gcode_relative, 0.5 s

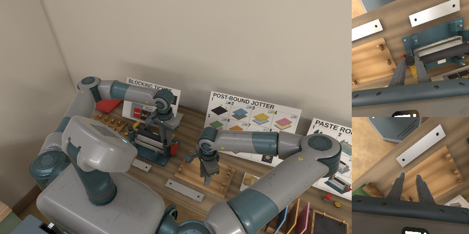R 434 -139 85, 0 0 -100, 71 71 0, 34. L 523 99 119, 0 0 -100, 17 99 0, 25. Base. Camera -123 -306 992, 64 35 -68, 46 -89 -2

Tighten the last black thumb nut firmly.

T2 G91 G1 X0.0 Y-0.1 Z0.0 A0.2 B0.1 C-47.3 S15.9
